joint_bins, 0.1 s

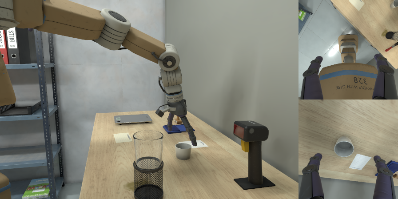R joints 88 2 127 45 49 12 148, 559 -427 89, 27 -5 -96, 43 90 8, 126, tips 0 -75 146, 0 74 147. L joints 159 -16 -114 74 -65 75 -88, 284 -10 491, 0 0 -100, 0 -100 0, 126, tips 0 75 146, 0 -74 147. Torso joints 674. Camera -177 -787 375, 81 56 -18, 57 -82 -1

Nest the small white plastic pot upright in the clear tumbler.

128 128 129 127 127 129 130 255 128 128 128 128 128 128 128 128 128 128 128 128 128 255 128 128 128 128 128 128 128
